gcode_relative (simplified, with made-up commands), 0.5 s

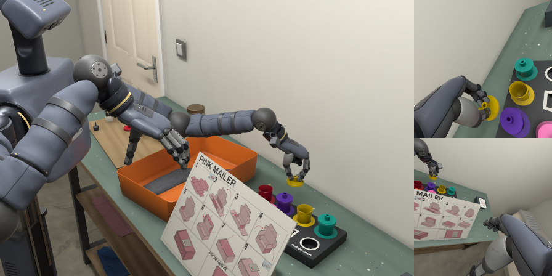R 459 -200 1321, 0 0 -100, 97 26 0, 96, tips 15 -12 123, 21 106 124, 4 106 125, -13 107 122, -28 104 102. L 722 294 1027, 0 0 -100, -96 -28 0, 7, tips 15 -36 124, 24 -59 125, 6 -57 125, -10 -43 56, -22 -42 51. Base. Camera 792 -974 1783, -24 86 -44, 96 26 -2

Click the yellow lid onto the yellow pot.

T2 G91 G1 X36.3 Y-66.9 Z-27.0 A-0.1 B0.2 C-8.2 S0.0
